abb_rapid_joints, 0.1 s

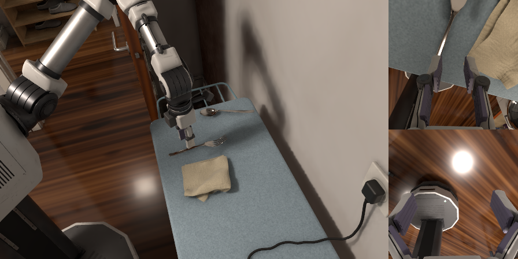R joints 117 0 68 0 -49 0, 679 -247 899, 0 0 -100, 0 -100 0, 96. L joints 159 53 121 -68 -53 95, 419 439 960, 0 -1 -100, 89 -45 0, 30. Torso joints 646. Camera 840 -56 1701, -42 53 -74, 85 51 -11
T_ROB_R: MoveAbsJ [116.9,0.0,67.6,0.0,-49.1,-0.1], vmax, fine, tool0;
T_ROB_R: g_MoveTo 96.0;
T_ROB_L: MoveAbsJ [158.8,52.7,121.4,-68.1,-52.5,94.6], vmax, fine, tool0;
T_ROB_L: g_MoveTo 30.4;
Set_torso [646.4];

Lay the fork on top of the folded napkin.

T_ROB_L: MoveAbsJ [159.7,54.7,121.3,-69.8,-54.6,85.2], vmax, fine, tool0;
